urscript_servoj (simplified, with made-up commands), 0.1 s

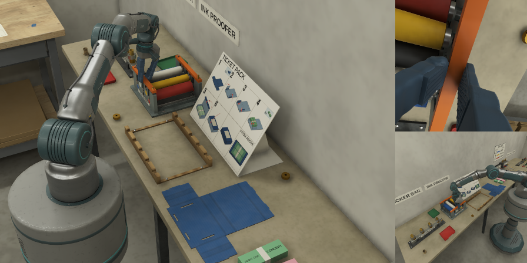R joints -50 67 47 7 73 -43, 477 571 117, -16 0 -99, -99 1 16, 17. Torso joints 275. Base. Camera -158 -1248 1324, 35 71 -61, 90 -45 -1
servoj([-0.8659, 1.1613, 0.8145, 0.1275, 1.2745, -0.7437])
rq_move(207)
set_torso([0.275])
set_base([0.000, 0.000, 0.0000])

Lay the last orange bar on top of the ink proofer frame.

servoj([-0.8669, 1.1733, 0.8045, 0.1265, 1.2748, -0.7418])
rq_move(255)
set_base([0.000, 0.000, 0.0002])
